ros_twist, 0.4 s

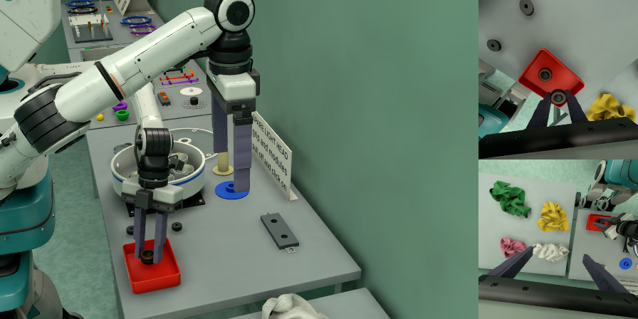R 462 -423 403, 0 0 -100, 0 100 0, 128. L 333 -184 66, -15 -20 -97, 78 -62 0, 36. Camera 246 -1251 866, 24 85 -47, 96 -27 0

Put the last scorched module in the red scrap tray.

right_twist: {linear: {x: 0.000, y: 0.000, z: 0.000}, angular: {x: 0.00, y: 0.00, z: 0.00}}
right_gripper: {position: 0.128}
left_twist: {linear: {x: 0.020, y: 0.001, z: -0.063}, angular: {x: 0.01, y: 0.01, z: 0.20}}
left_gripper: {position: 0.026}
